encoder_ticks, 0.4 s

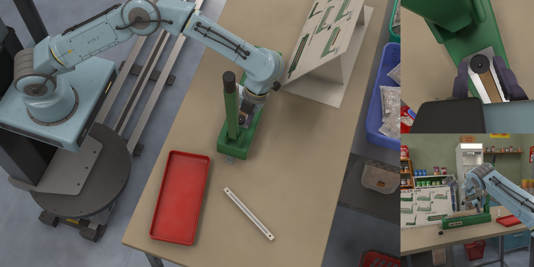R joints -29 54 -37 63 -16 90 77, 679 69 94, -7 -33 -94, -97 23 -1, 37. Torso joints 456. Base. Camera 823 -599 1329, -18 42 -89, 94 34 -3
1720,2660,1623,2768,1867,3070,2923,37,456,0,0,2048

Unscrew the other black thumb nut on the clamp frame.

1779,2736,1526,2647,1923,3393,3267,37,456,0,0,2048
